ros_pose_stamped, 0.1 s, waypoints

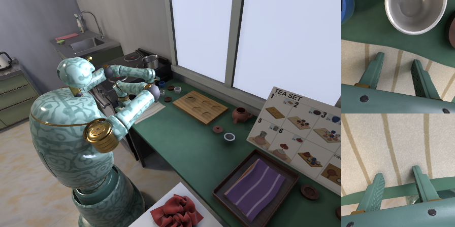R 407 107 794, 1 1 -100, -4 -100 -1, 46. L 620 96 794, 0 0 -100, -2 -100 0, 44. Base. Camera 50 -822 1519, 47 61 -64, 73 -68 -12
right_pose: {position: {x: 0.4065, y: 0.1073, z: 0.7939}, orientation: {x: -1.000, y: 0.022, z: -0.003, w: 0.005}}
right_gripper: {position: 0.0456}
left_pose: {position: {x: 0.6199, y: 0.0959, z: 0.7938}, orientation: {x: 1.000, y: -0.008, z: -0.002, w: 0.002}}
left_gripper: {position: 0.0442}
base: {forward: 0.0000, left: 0.0000, turn_left: 0.000}

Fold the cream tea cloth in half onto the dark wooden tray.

right_pose: {position: {x: 0.4060, y: 0.1073, z: 0.7911}, orientation: {x: -1.000, y: 0.020, z: -0.001, w: 0.002}}
left_pose: {position: {x: 0.6200, y: 0.0959, z: 0.7904}, orientation: {x: 1.000, y: -0.016, z: -0.004, w: 0.004}}
base: {forward: 0.0001, left: -0.0002, turn_left: -0.001}
